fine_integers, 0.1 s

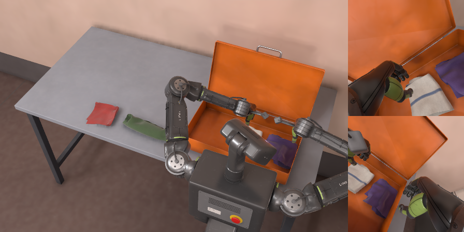R 427 -166 203, 4 3 -100, 100 -2 4, 30, tips 15 24 124, 21 69 125, 4 69 125, -13 70 122, -28 72 109. L 516 56 121, 5 -3 -100, -100 3 -5, 30, tips 15 -24 124, 21 -70 125, 4 -70 125, -13 -70 122, -28 -72 109. Base. Camera -782 -145 1562, 61 28 -74, 40 -92 -2
42723,-16626,20320,22365,21907,792,2975,1533,2445,12426,2073,6945,12496,391,6894,12523,-1261,6988,12150,-2787,7176,10900,51623,5602,12058,-21793,22445,-892,3017,1482,-2443,12425,2100,-6960,12494,383,-6961,12523,-1257,-6983,12169,-2774,-7196,10941,0,0,0

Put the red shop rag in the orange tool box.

42727,-16635,20314,22360,21904,787,3015,1529,2454,12426,2061,6951,12479,388,6889,12527,-1225,6942,12119,-2791,7179,10898,51098,5824,12641,-21794,22449,-883,3007,1482,-2399,12408,2098,-6943,12490,381,-6985,12550,-1277,-7005,12152,-2756,-7138,10933,-1,-4,1
